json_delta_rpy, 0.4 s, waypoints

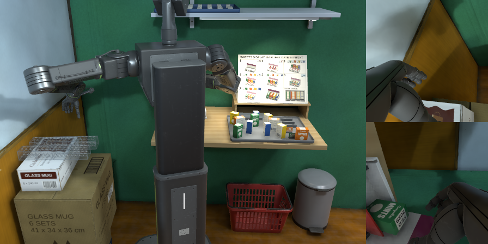R 638 -154 128, 65 -16 -74, 23 97 0, 33, tips 13 8 105, 12 71 105, 5 36 62, -8 34 55, -18 33 49. L 342 430 181, 0 0 -100, -90 -43 0, 81, tips 13 10 103, 18 -89 104, 3 -90 105, -11 -90 102, -24 -88 86. Base. Camera -1283 306 802, 88 -24 -40, -26 -96 0

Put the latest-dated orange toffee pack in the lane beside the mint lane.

{"right": {"position": {"x": -0.2, "y": 0.2, "z": 4.5}, "rotation": {"roll": 0.0, "pitch": 0.0, "yaw": 0.1}, "thumb": {"thumb_x": 0.1, "thumb_y": 0.5, "thumb_z": 0.0}, "index": {"index_x": 0.0, "index_y": 0.4, "index_z": 0.0}, "middle": {"middle_x": 0.0, "middle_y": 0.2, "middle_z": -0.6}, "ring": {"ring_x": 0.0, "ring_y": 0.0, "ring_z": -0.3}, "little": {"little_x": 1.0, "little_y": 0.0, "little_z": 0.9}}, "left": {"position": {"x": 0.3, "y": 0.1, "z": -0.1}}, "base": {"forward": -0.1, "left": 0.0, "turn_left": 0.0}}
